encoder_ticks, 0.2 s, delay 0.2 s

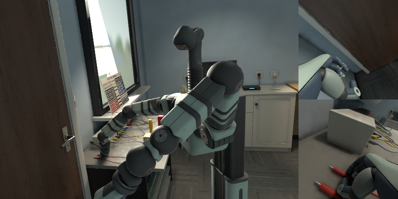R joints 83 34 39 49 58 13 70, 534 -547 1, 45 -22 -86, -51 -86 -5, 8, tips 15 25 91, 15 54 92, 5 37 62, -8 34 55. L joints 169 34 -23 107 -7 -26 -39, 478 382 306, -3 -17 -99, -99 16 0, 13, tips 14 -21 91, 14 -58 92, 6 -37 62, -8 -34 56. Torso joints 732. Base. Camera 448 892 739, -19 -95 -25, -97 22 -8
2992,2435,2490,2603,2710,2195,2846,8,15,25,91,15,54,92,5,37,62,-8,34,55,3975,2432,1788,3270,1967,1755,1608,13,14,-21,91,14,-58,92,6,-37,62,-8,-34,56,732,0,0,2048

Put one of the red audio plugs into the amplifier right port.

2979,2428,2489,2586,2703,2189,2844,6,15,26,91,15,51,92,5,37,62,-8,34,55,3973,2432,1790,3269,1968,1755,1609,14,14,-21,91,14,-58,92,6,-36,62,-9,-34,56,732,0,0,2048
